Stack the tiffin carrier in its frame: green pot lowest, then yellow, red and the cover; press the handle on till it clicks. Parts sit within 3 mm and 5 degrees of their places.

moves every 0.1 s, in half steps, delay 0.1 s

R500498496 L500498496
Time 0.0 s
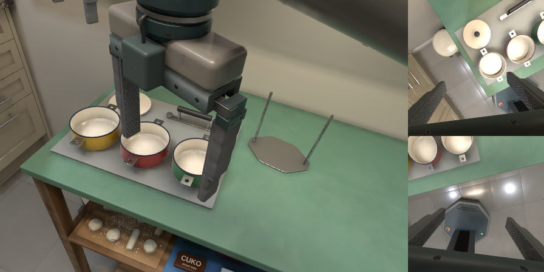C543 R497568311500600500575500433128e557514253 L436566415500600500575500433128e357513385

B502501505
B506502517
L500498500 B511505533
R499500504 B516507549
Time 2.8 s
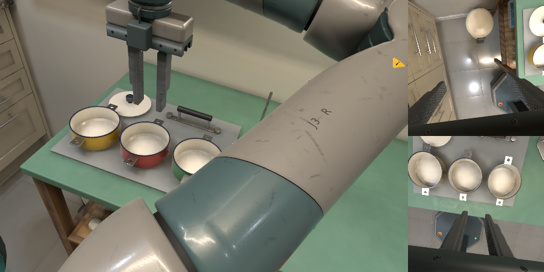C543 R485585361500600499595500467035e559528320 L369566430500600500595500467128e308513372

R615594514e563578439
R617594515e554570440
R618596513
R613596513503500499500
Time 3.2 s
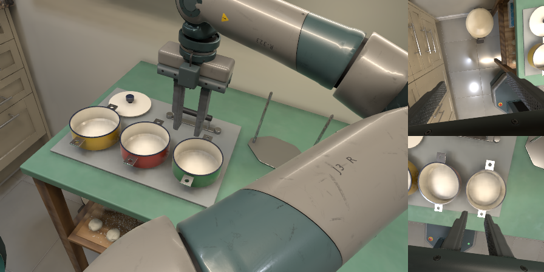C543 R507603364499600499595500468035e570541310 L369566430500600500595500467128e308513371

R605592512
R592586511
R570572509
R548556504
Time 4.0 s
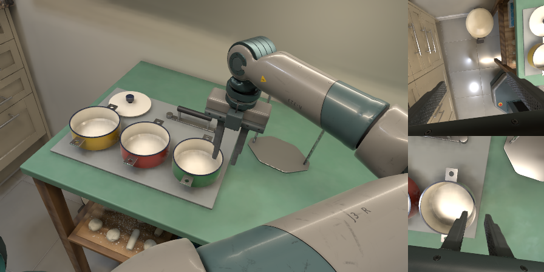C543 R529625367500600500595500468035e578556297 L369566430500600500595500467128e308513371

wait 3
R499496497
hold
hold
R499498497
hold
hold
R498516499
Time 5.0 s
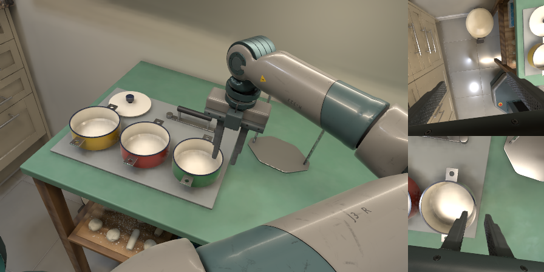C543 R529625367500600500595500468035e578556297 L369566430500600500595500467128e308513372

R497534501
R497554501e496520509
R499562502
R498560499
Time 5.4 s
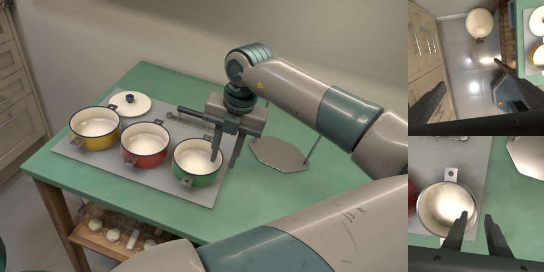C543 R529629367500600500595500467035e578558297 L369566430500600500595500467128e308513372

R499548497
R499528497 L499498497
hold
hold
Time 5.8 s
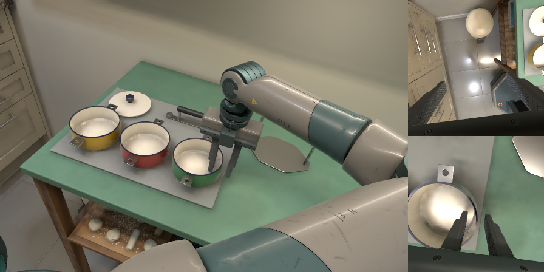C543 R529639367500600500595500467035e578562298 L369566430500600500595500467128e308513371

hold
R500498500500500500464
hold
hold
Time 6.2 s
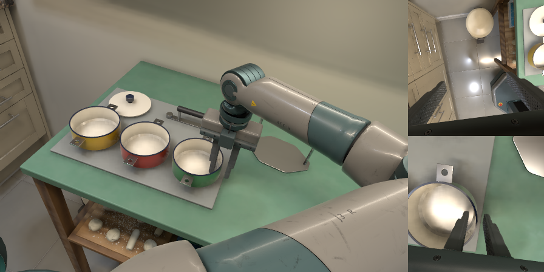C543 R529639367500600500595500467015e578562298 L369566430500600500595500467128e308513371

hold
R499494497
R499472497
R501442498
R503402499500502500500
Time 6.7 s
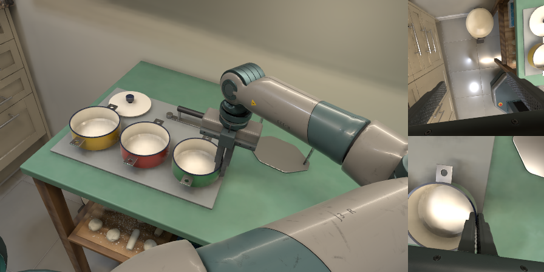C543 R529639367500600500595500468004e578562298 L369566430500600499595500467128e308513371

R503374499500504500500
R506352500500510500500e496430500
R512344503500518500500e494426500
R525342508500532500500e492426499
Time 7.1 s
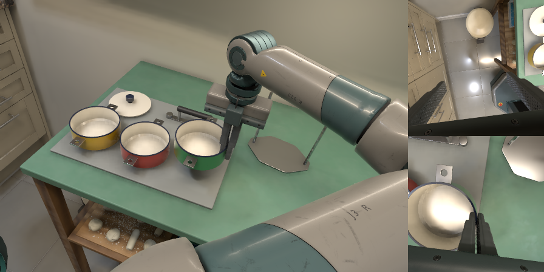C543 R530620367500600500594500465004e578553297 L369566430500600500595500467128e308513371

R537350511500546500500e489430500
R548378515500562500500
R556414516500572500500
R562452518500576500500
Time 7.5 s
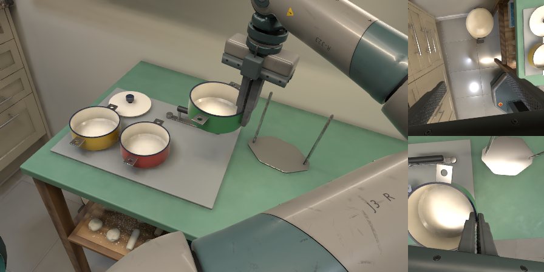C543 R535594369500600500583500444004e576541296 L369566430500600500595500467128e308513371

R563476519502578501500
R563488519502578501500
R563492519502578501500
R563494519501578498500e498492499
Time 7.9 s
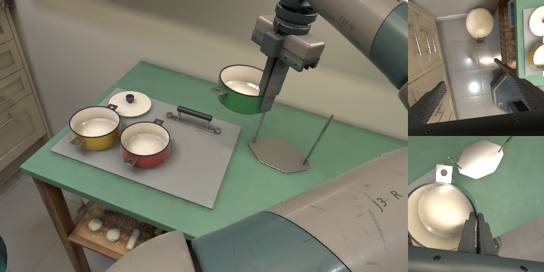C543 R546588373500600500549500413004e576539295 L369566430500600500595500467128e308513371

R563494519501578498500
R562494518501578498500
R562496518503576499500
R560498518503574499500
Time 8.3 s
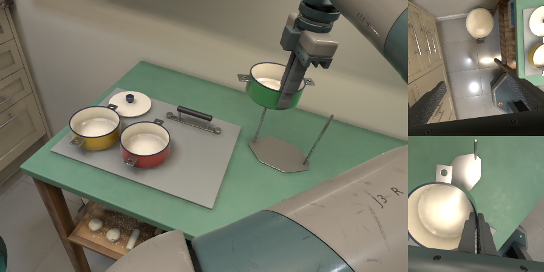C543 R557588376500600499504499400004e576537296 L369566430500600500595500467128e308513371

R553500517503568499500
R542506513500554500500
R531510508501540498500
R517508505501522498500
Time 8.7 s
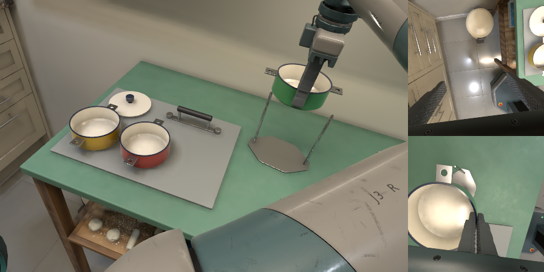C543 R565588379500600500467500406004e576538297 L369566430500600500595500467128e308513371

R508502501503510499500
hold
hold
hold
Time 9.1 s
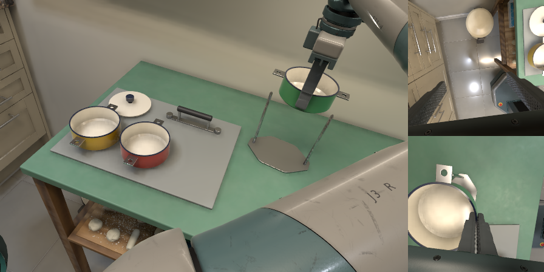C543 R569590380500600500454500411004e576538297 L369566430500600500595500467128e308513371

R498520499
R496544499
R496564499501502498500
R498568499e505526498
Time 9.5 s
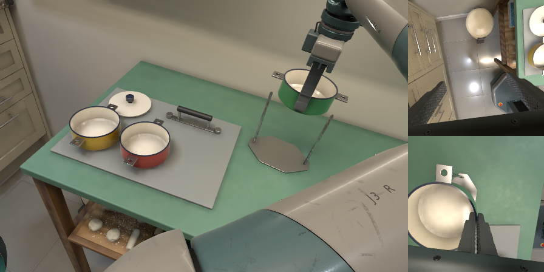C543 R569591380500600500454500411004e576540297 L369566430500600500595500467128e308513371

R499558497
R499548497502500501500
R499544497
R499554497
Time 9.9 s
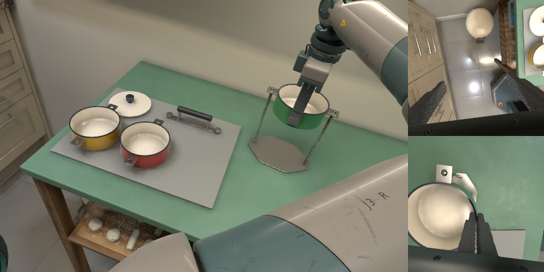C543 R568604380500600500453500412004e577544296 L369566430500600500595500467128e308513371

R500574500
R499596497
R501610498
R499612497
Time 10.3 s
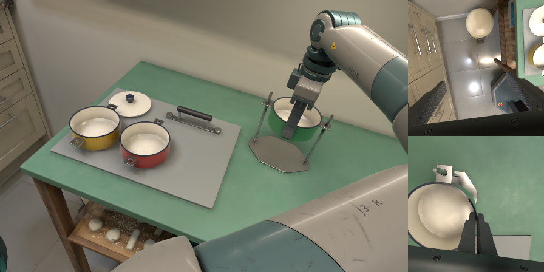C543 R568613381500600500454500411004e578550296 L369566430500600500595500467128e308513371

R499602497e500538506
R499584497e498534510
R498560499e497522507
R498542499e498522510
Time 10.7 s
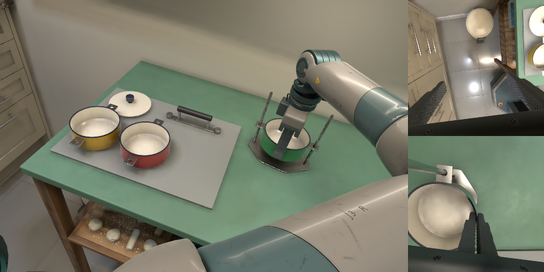C543 R568634380500600500454500411004e578557296 L369566430500600500595500467128e308513371

R498520499
hold
R499500497
hold
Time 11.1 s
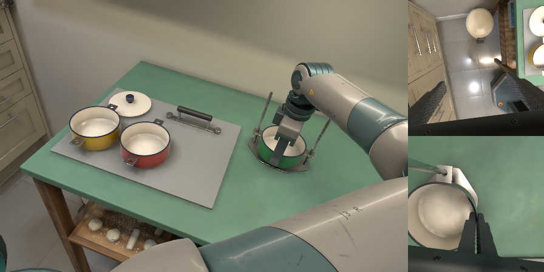C543 R568640381500600500454500411004e578559296 L369566430500600500595500467128e308512371

hold
R501498498500500500532
hold
hold
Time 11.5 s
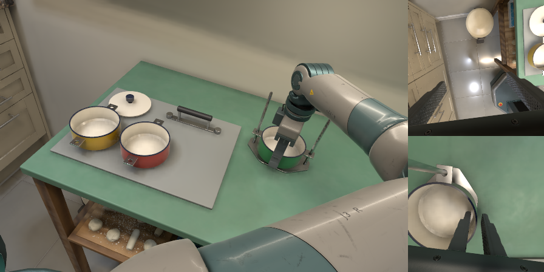C543 R568640381500600500454500411035e578559296 L369566430500600500595500467128e308512371

hold
R499482497
R499454497
R485424500500504500500
R460404503500512500500
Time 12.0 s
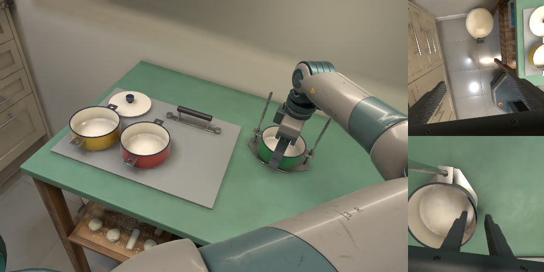C543 R569638381500600500454500411036e578558296 L369566430500600500595500467128e308512372

R423406510500522500500
R388426515500532500500e478464543
R361452517500540500500e470468557
R349472521500544500500
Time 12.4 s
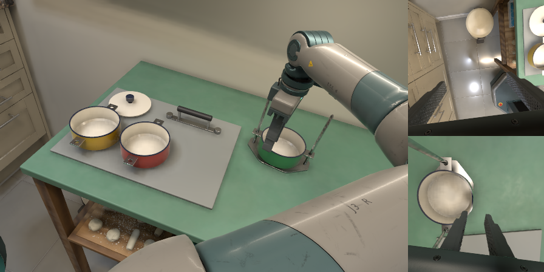C543 R561624382500600501446501416036e577552299 L369566430500600500595500467128e308512372

R345484520500544500500
R343490521499544502500
R344494519499546502500
R343494521499546502500e436486589
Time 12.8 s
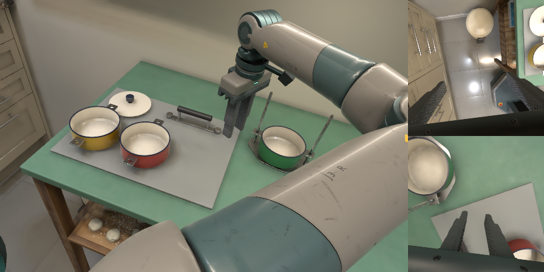C543 R532619386501600501425501434036e571548310 L369566430500600499595500467128e308513372

R343494521500546500500e429484590
R343494521500544500500e423486590
R344494519499546502500e417488587
R345494520501546503500
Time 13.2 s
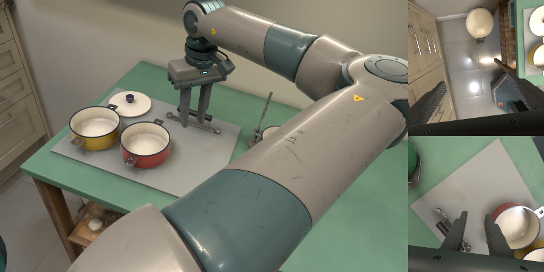C543 R505618390501600500410501457036e559545325 L369566430500600500595500467128e308513371

R345494520501546503500
R345494520502544501500
R345494520500544500500
R345494520500546500500
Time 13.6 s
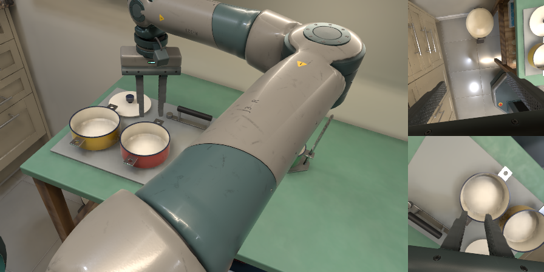C543 R482618394500600500402500479036e543543340 L369566430500600500595500467128e308513371

R345496521502546501500
R345500520502546501500e369496562
R352510520502544501500e371502553
R361520517502540501500e377506543
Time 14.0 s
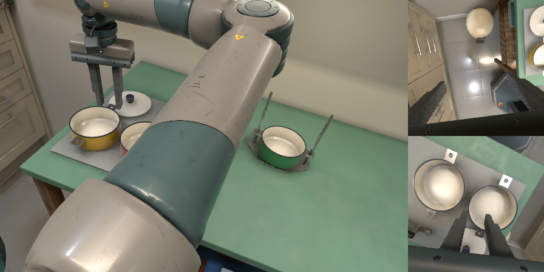C543 R451617398501600499400501510036e522542352 L369566430500600500595500467128e308513371

R389532513502532501500
R423540508501522503500
R460534503501512503500
R485522500
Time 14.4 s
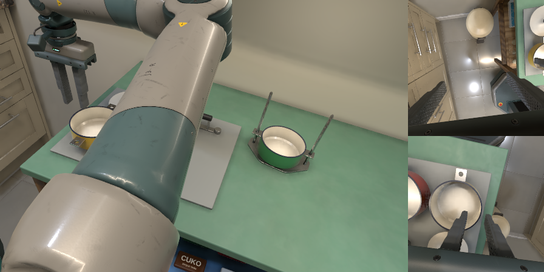C543 R432621401501600499404501529036e503544359 L369567430500600499595500467128e308513372

R496508499502502501500
hold
hold
hold
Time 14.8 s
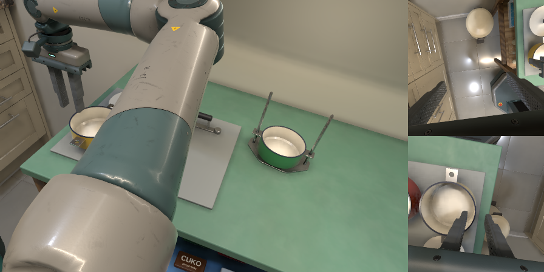C543 R429625402500600500405500532036e501546359 L369566430500600500595500467128e308513371

hold
hold
R503498497
R504498495
hold
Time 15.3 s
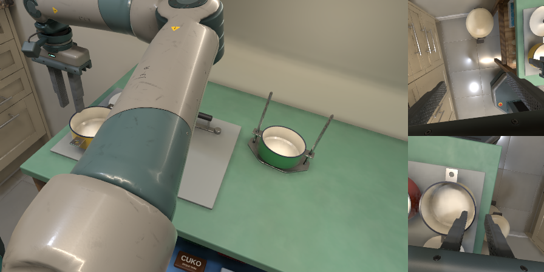C543 R429625402500600500405500532036e501546359 L369566430500600500595500467128e308513371

R503498497
hold
hold
R501514496
R501534496
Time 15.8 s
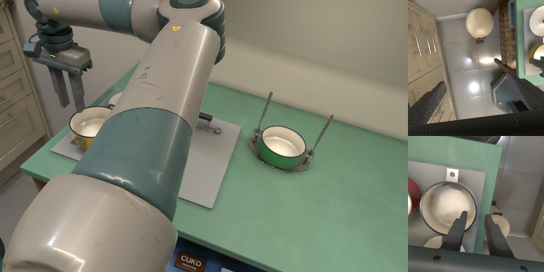C543 R429625402500600500405500532036e502546359 L369566430500600499595500467128e308513371

R501554496
R501560498
R501556498
R501544498
